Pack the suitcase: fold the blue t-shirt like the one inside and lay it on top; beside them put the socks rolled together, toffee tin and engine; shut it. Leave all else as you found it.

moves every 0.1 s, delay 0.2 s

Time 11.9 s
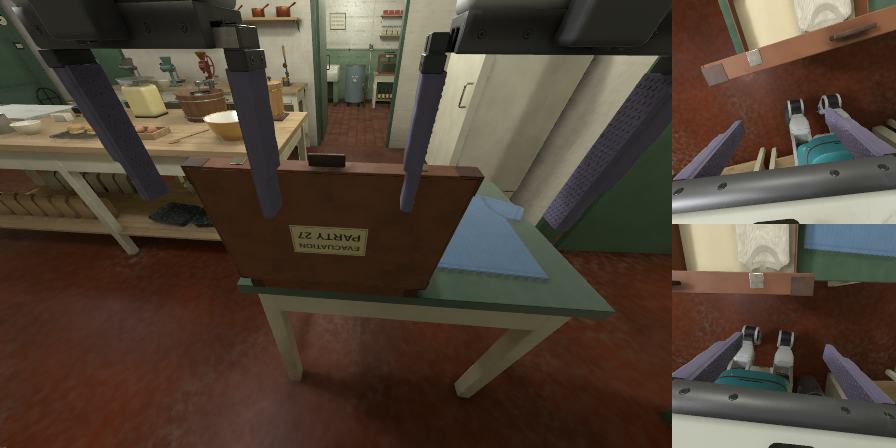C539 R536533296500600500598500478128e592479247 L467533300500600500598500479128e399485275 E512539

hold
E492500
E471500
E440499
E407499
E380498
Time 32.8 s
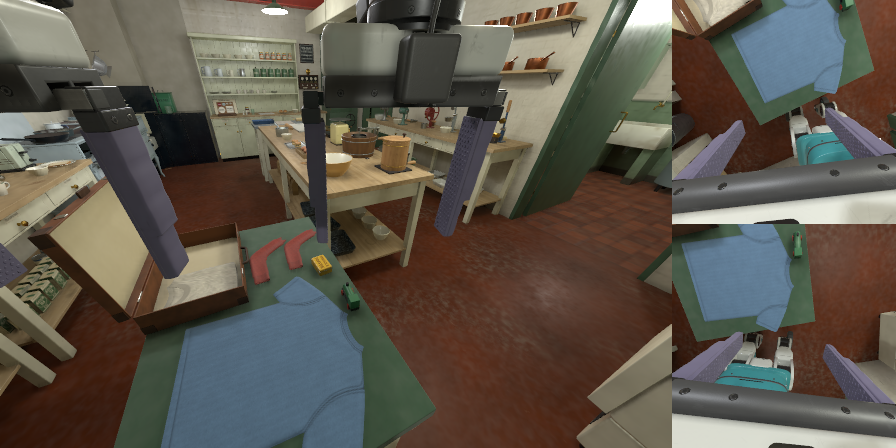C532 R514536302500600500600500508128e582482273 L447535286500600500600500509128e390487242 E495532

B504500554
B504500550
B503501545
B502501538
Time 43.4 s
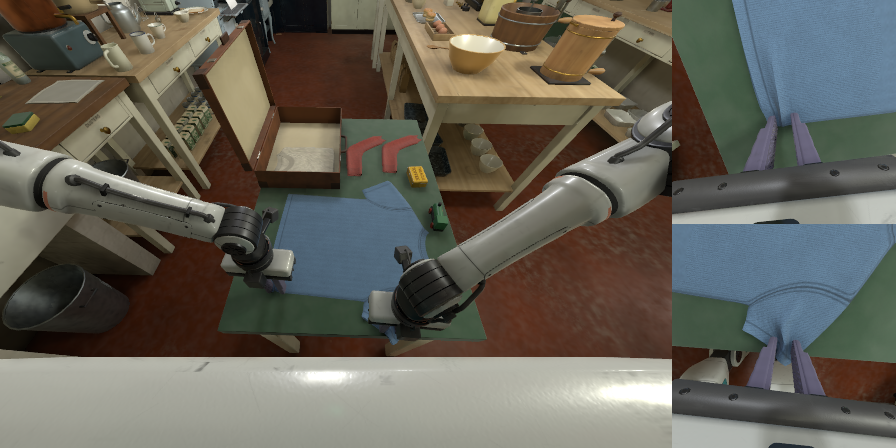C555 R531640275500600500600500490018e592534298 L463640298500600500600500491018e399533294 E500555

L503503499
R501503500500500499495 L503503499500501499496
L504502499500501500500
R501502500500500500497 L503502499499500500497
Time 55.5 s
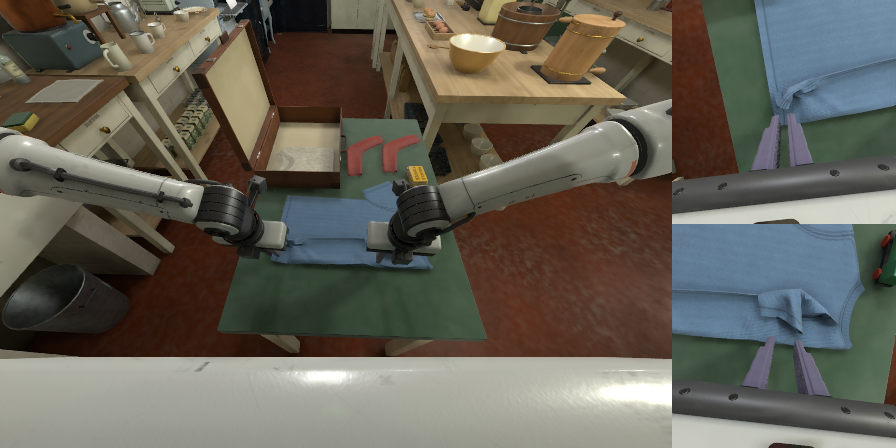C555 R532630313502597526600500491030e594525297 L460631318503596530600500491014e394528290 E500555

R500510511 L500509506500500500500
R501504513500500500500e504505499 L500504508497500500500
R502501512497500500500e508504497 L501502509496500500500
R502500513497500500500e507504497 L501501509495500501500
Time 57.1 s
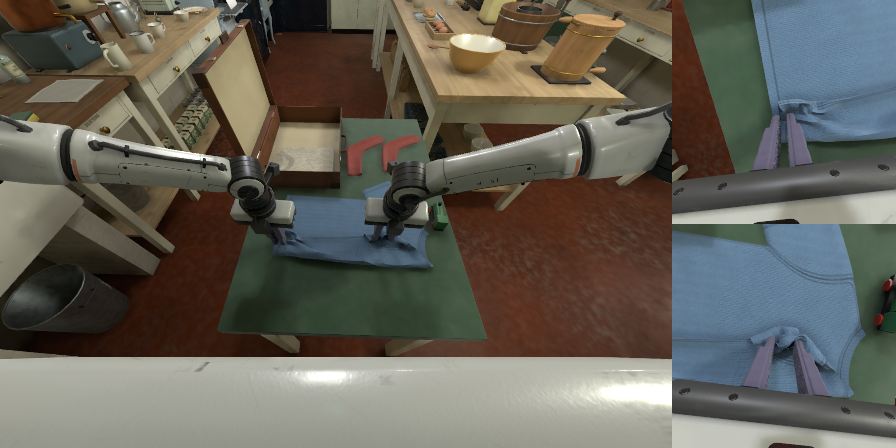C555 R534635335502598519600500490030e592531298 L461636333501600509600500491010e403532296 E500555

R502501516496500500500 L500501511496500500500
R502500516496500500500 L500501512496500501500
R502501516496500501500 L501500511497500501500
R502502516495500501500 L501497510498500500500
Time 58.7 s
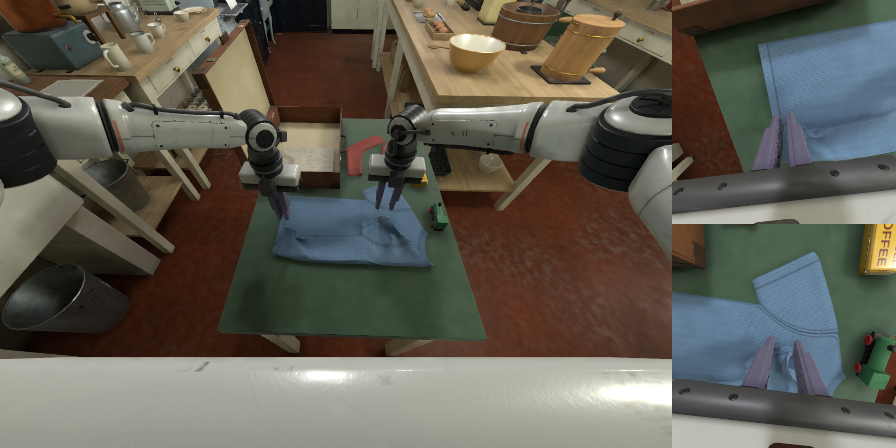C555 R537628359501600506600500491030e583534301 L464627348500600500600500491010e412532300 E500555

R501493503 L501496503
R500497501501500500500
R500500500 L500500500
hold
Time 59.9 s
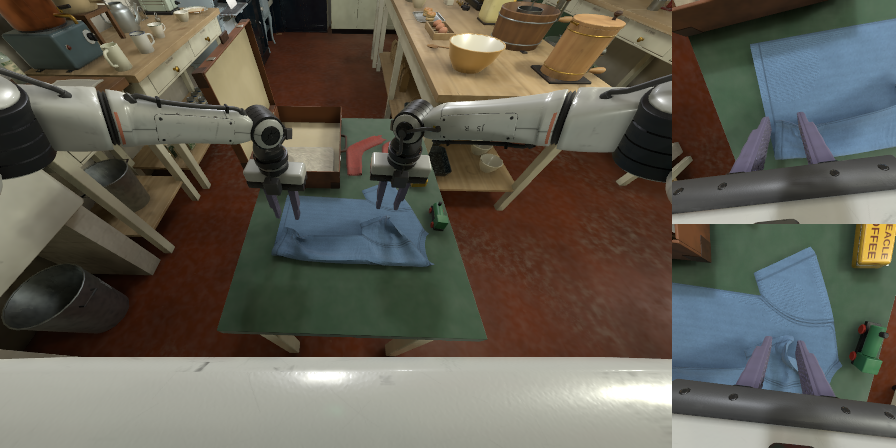C555 R537625350501600506600500491071e588530299 L468626343500600499600500491069e414530300 E500555

R499501473497500501523 L512504485
R499501472497500501523 L513504485500500500526
R499501472497500500500 L512505484
R499502473497500500506 L512505484500500500514
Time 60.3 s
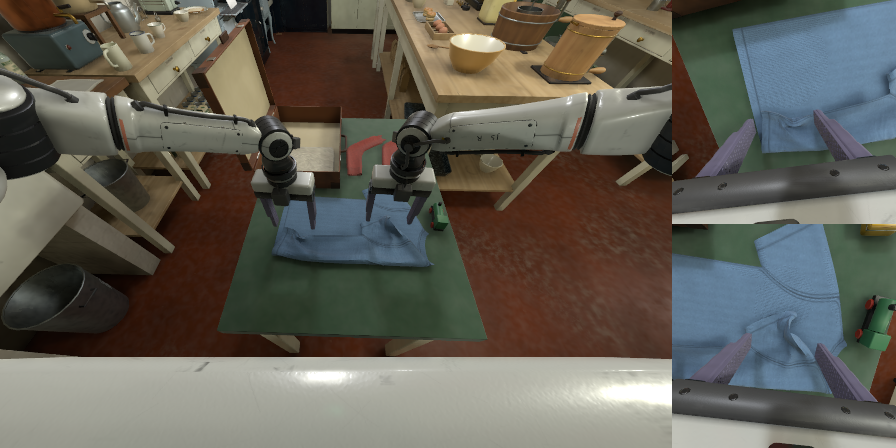C555 R537626339500600503600500491122e593528297 L473628337500600500600500491114e415530301 E500555

R499507477 L511507486
R499512480 L510509488
R499516483499500500500 L508511490
R499518487 L506512492
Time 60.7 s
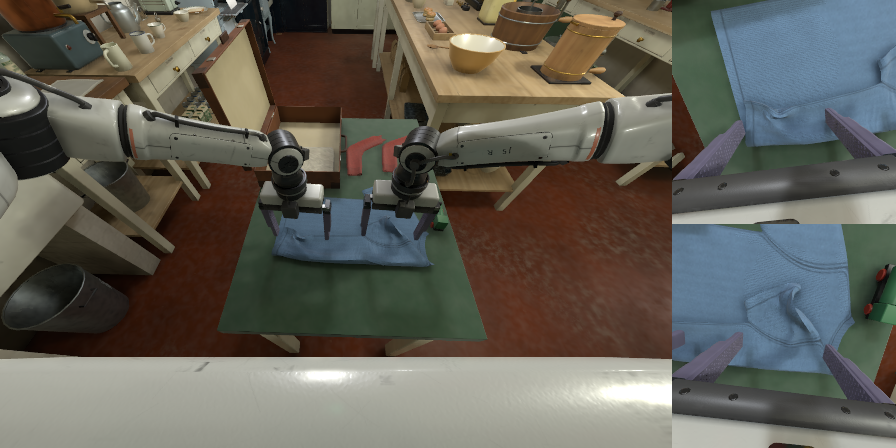C555 R536629328500600500600500491128e596528296 L478632331500600500600500491128e417531302 E500555

R499519492e497508502 L504514495
R500519496e495508503 L502514498
R499512497e497505501 L500509498
R500504495e501502500 L499503496e499498500
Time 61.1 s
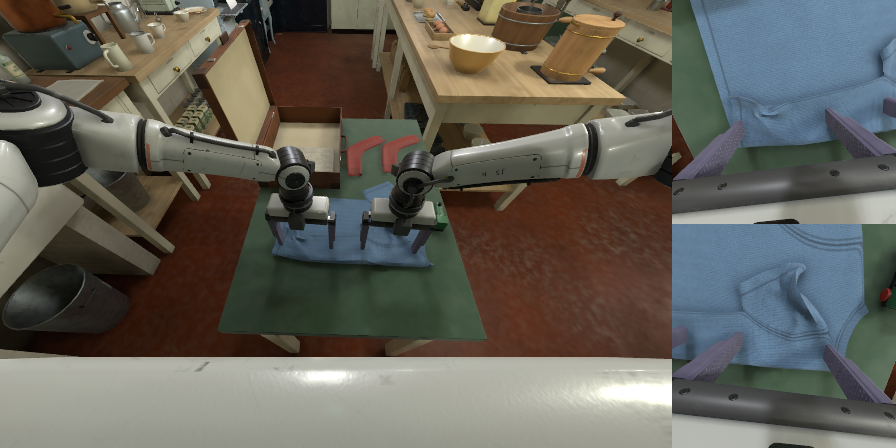C555 R536637325500600500600500491128e595533297 L480637329500600500600500491128e419535302 E500555

R499499493e502499499 L499499495
R499499493e502498499 L500499494
R500500493 L499500494
R500500492 L499500494
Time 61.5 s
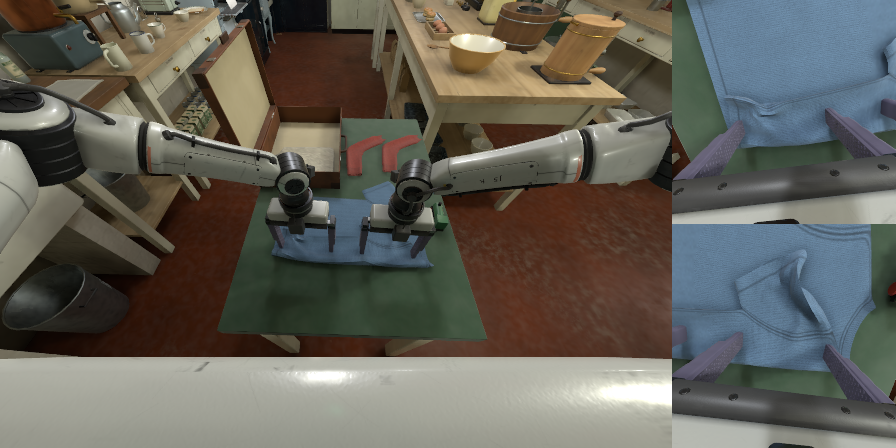C555 R536638322500600500600500491128e595533296 L480638327500600500600500491128e419534302 E500555

R499500492 L499500493
R499500492 L499500493
R499500492 L499500493
R499500492 L500500493
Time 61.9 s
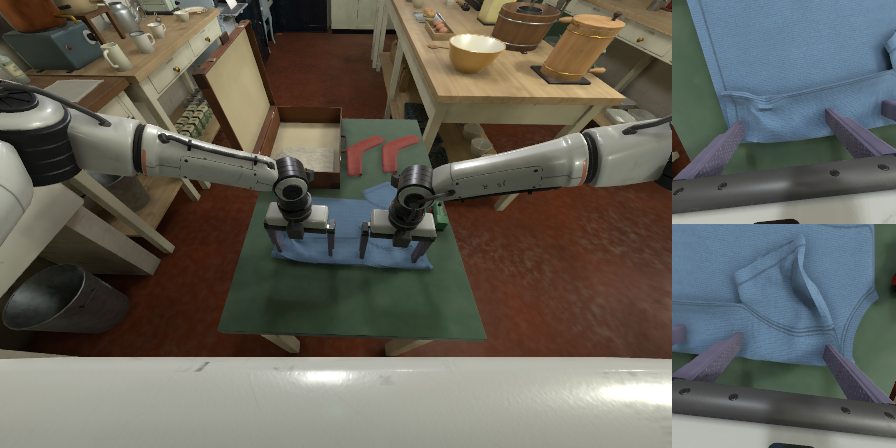C555 R535638318500600500600500491128e596532296 L479638324500600500600500491128e418533302 E500555

R499500492 L500500493
R500500492 L499500493
R500500492 L499500494
R499500492 L499500494
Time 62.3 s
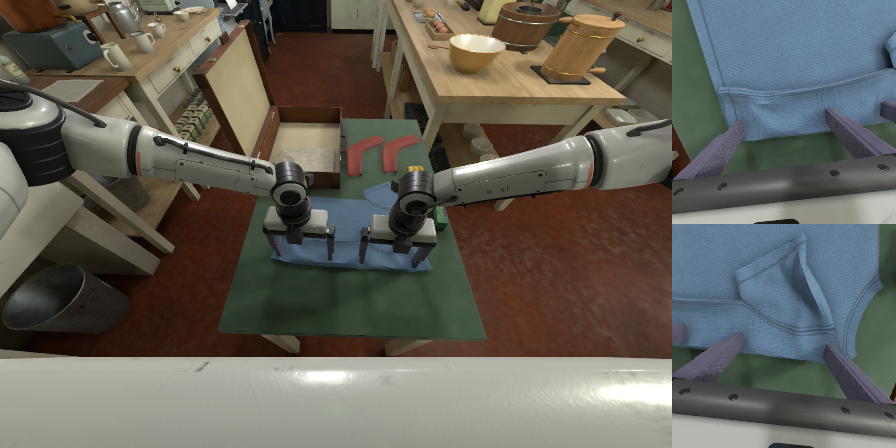C555 R535638315500600500600500491128e597532296 L479638321500600500600500491128e417533301 E500555

R499500493 L499500495
R500500494 L500500495
hold
hold
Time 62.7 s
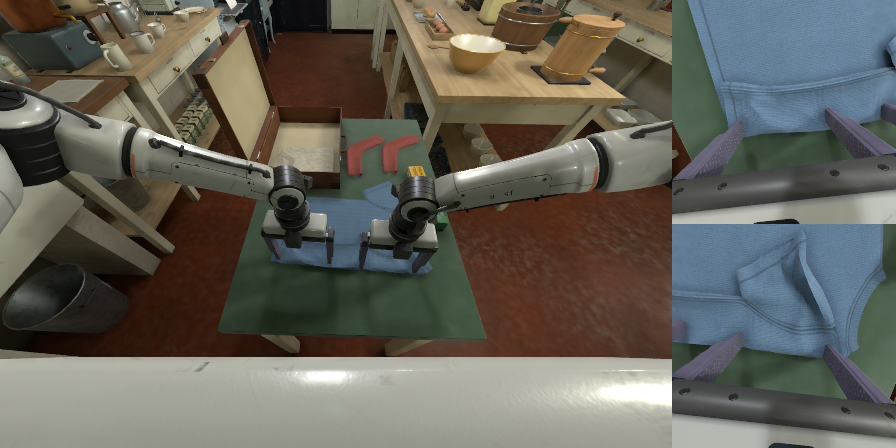C555 R535638312500600500600500491128e597532295 L479638318500600500600500491128e416533301 E500555

hold
hold
R500488500 L500491500
R500477503500499499490 L499482501500500500495
R500476510500499499490 L499480505500500500496
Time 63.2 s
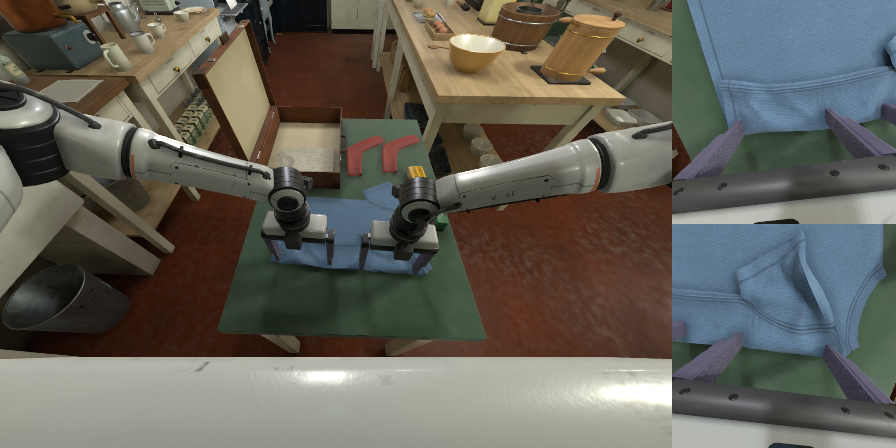C555 R535636312500600500600500490128e598531295 L479636318500600500600500491128e416532301 E500555

R501481518500500500480 L499482508500500500486
R502485525 L496486514
R502486529500500500474e495492502 L495488520500500500480
R502486530 L494489522
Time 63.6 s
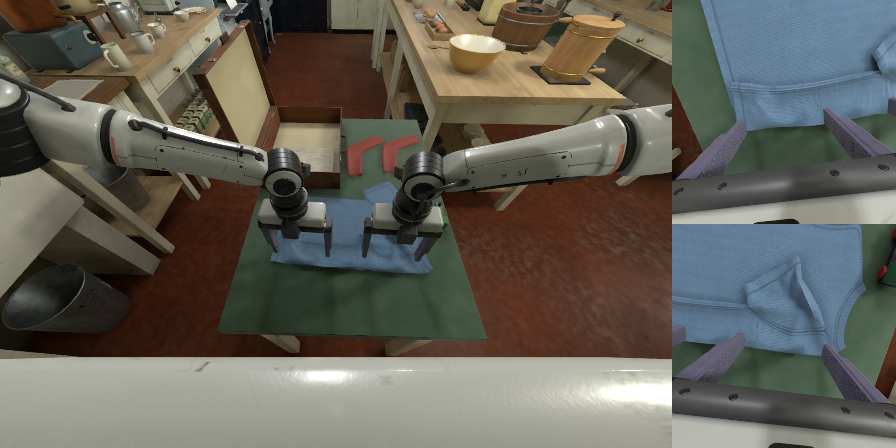C555 R535627319500600500600500491108e598527294 L478629322500600500600500491124e414528300 E500555

R503487532500500500488 L494489523499500500475
R504492535501500500500 L494491524e504496501
R505498536502500500488 L494493525500500500489
R505501537503500500500 L494496527
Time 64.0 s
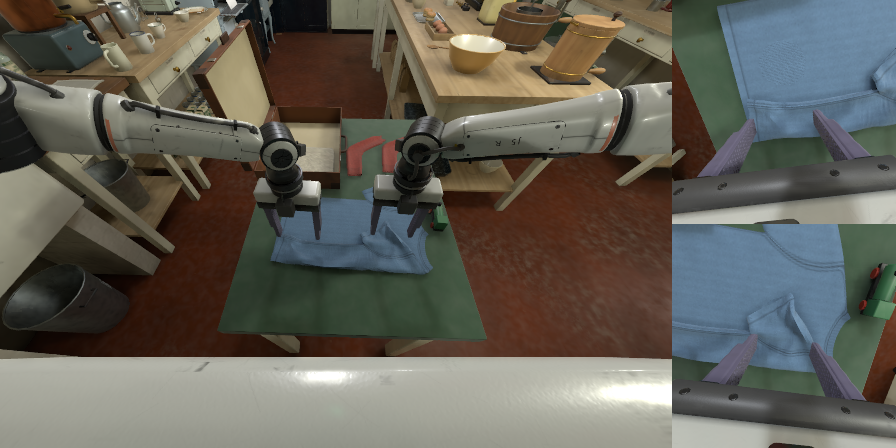C555 R537622333500600500600500491084e595525296 L475624332500600499600500491091e414527300 E500555

R505502538503500500489 L494499527501500500489
R505502537503500499500 L494500526
R505501536503500499490 L494500526500500500489
R505501534503500500500 L494500525
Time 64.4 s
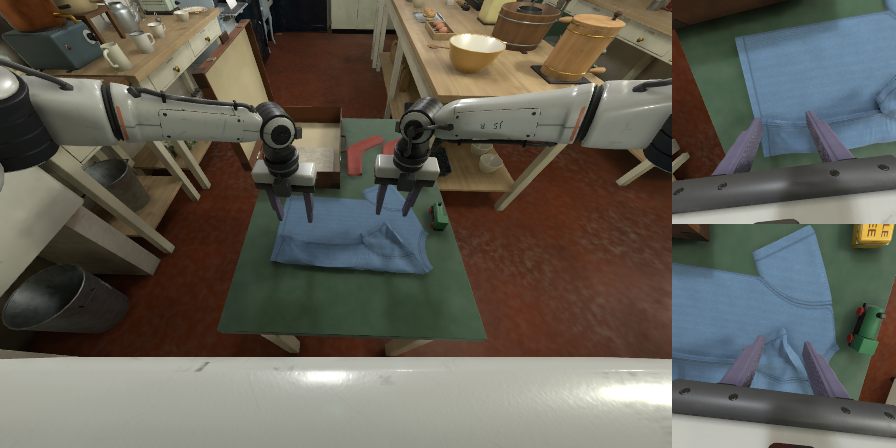C555 R539622350501600503600500491061e590529299 L473623344500600499600500491069e417528301 E500555

R505501533503500500490 L494501524501500500491
R505501532503500500500 L495501523
R504500531503500500492 L495500523500500500491
R504501530503500499500 L496500521e515504504
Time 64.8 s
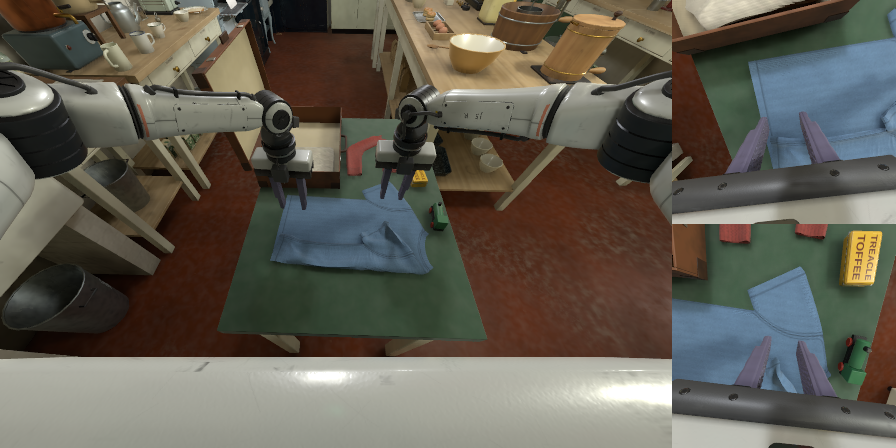C555 R541622364501600507600500491041e582533301 L470623354500600499600500491049e421532303 E500555

R504501527503500499500 L496500519
R503501516 L497499512
L499500504
hold
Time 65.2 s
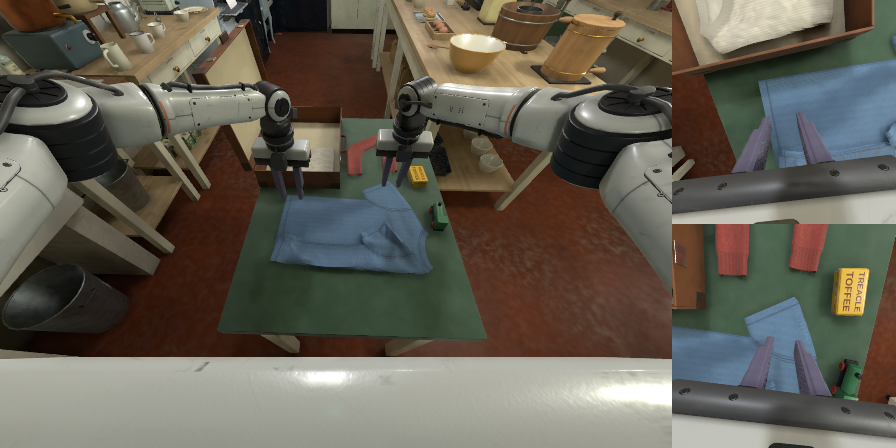C555 R543623375501600509600500491033e574537303 L468623362500600499600500491040e427534304 E500555

hold
B501500500
B509500500
R500500501 B522500500
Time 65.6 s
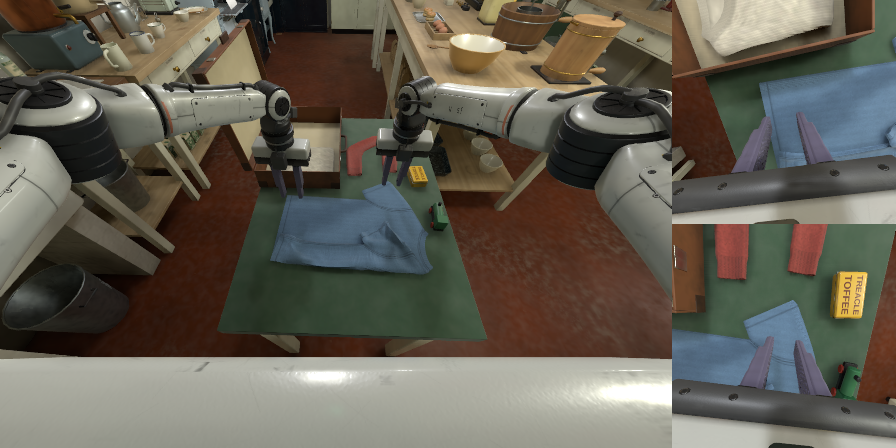C555 R543623375501599510600499491033e574536303 L468623362500600499600500491040e427534304 E500555

B530500500
B526500500
B513500500
hold
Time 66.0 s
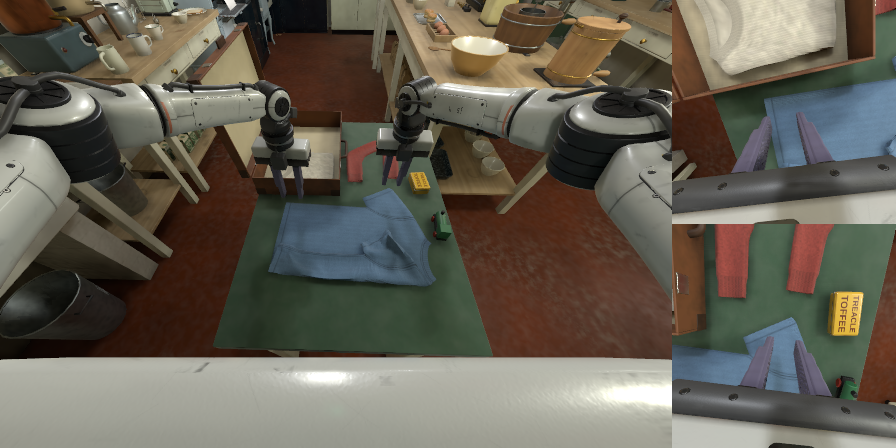C555 R543623375501600510600499491033e574536302 L468623362500600499600500491040e427534303 E500555

L500498497501500500500
L500500500
hold
hold
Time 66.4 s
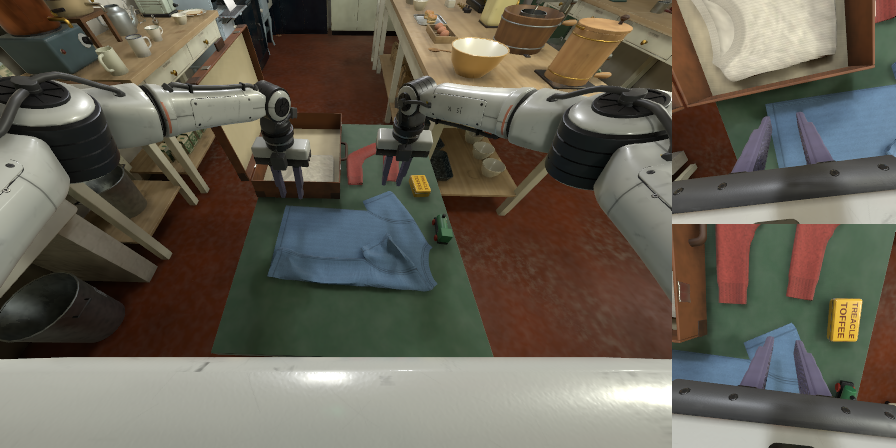C555 R543623375501599510600499491033e574537303 L468623362500600500600500491040e426534304 E500555

hold
hold
R500500500
hold
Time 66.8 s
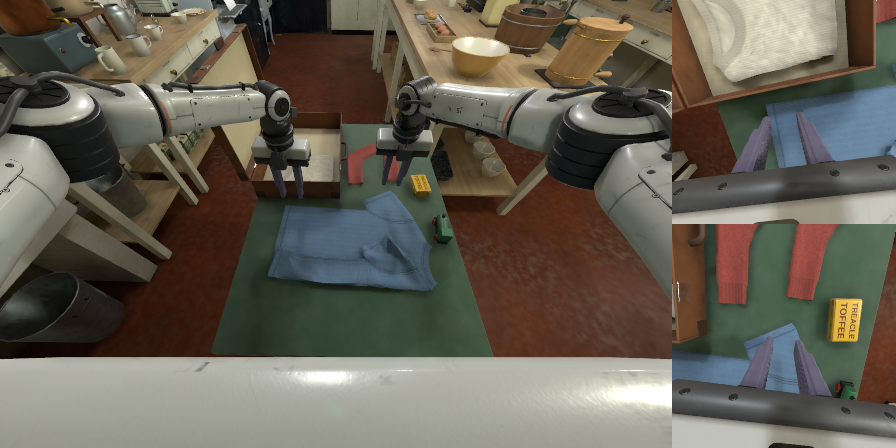C555 R543623375501599510600499491033e574536303 L468623362500600500600500491040e426534304 E500555

R500501500 L500501500
R500505500 L500505500
R500510500 L500510501
R501513501 L500514502
R501514501 L500515502
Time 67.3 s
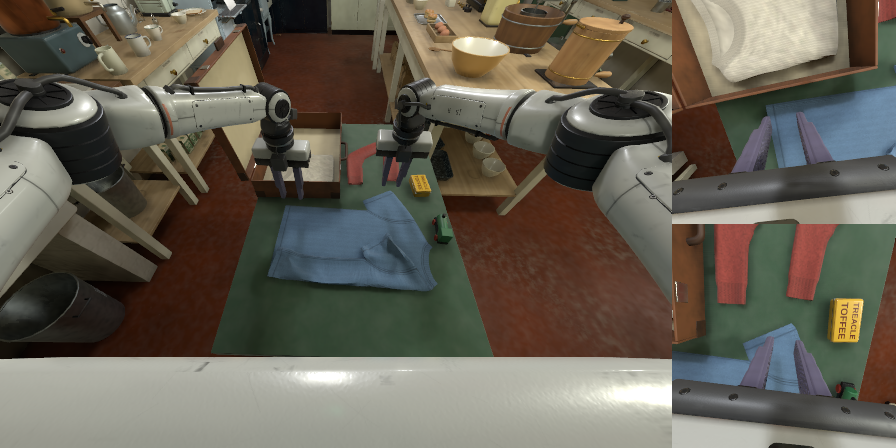C555 R543625375501600510600499491033e574538303 L468625362500600499600500491040e427535304 E500555

R500515501 L501515501
R500516500499500500500 L500515501
R501515501 L500515501
R501514501 L500515502
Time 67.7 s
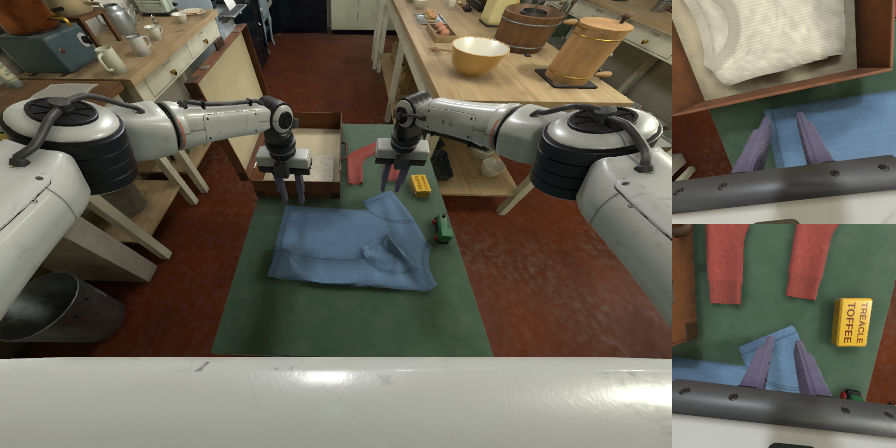C555 R543632376501600509600499491033e571542303 L468632363500600499600500491040e429540304 E500555

R500513501 L500513502
R500512500500501501500 L500512501
R500506500
R500502500500500500500 L500502500
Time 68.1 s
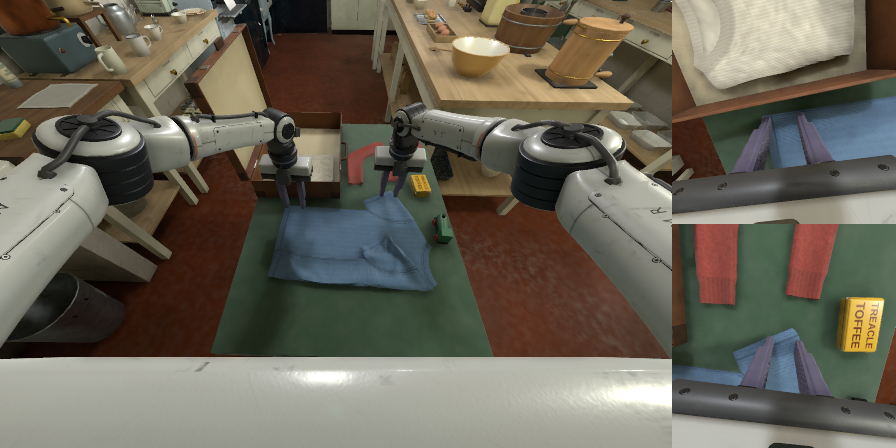C555 R543637376501600509600500491033e568547303 L468638364500600499600500491040e432544304 E500555

R500500500
hold
hold
R500501500 L500501500
